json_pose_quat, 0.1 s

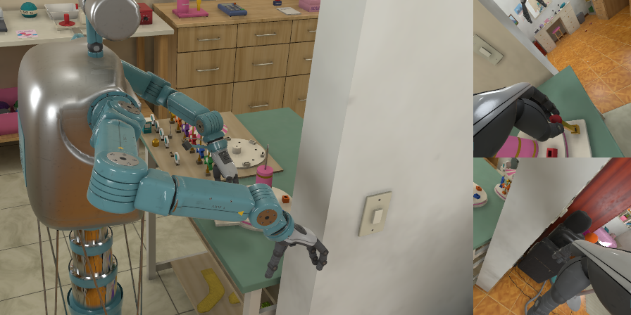R 347 -570 265, 0 0 -100, 100 0 0, 96, tips 15 -12 123, 21 106 124, 4 106 125. L 404 -39 109, 0 0 -100, -33 95 0, 14, tips 15 -30 124, 21 -60 126, 4 -58 125. Base. Camera -193 -1385 1084, 37 79 -50, 92 -39 7
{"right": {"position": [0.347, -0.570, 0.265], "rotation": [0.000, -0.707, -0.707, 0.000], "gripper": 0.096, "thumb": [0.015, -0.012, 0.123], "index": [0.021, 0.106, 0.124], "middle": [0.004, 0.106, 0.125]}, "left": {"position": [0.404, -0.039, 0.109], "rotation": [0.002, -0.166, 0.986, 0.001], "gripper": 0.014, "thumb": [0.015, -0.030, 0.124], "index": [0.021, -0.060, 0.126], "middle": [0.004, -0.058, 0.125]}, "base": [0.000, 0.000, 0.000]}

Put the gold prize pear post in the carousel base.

{"left": {"rotation": [0.002, -0.166, 0.986, -0.002], "gripper": 0.000, "thumb": [0.017, -0.047, 0.119], "index": [0.020, -0.046, 0.121], "middle": [0.004, -0.055, 0.123]}}
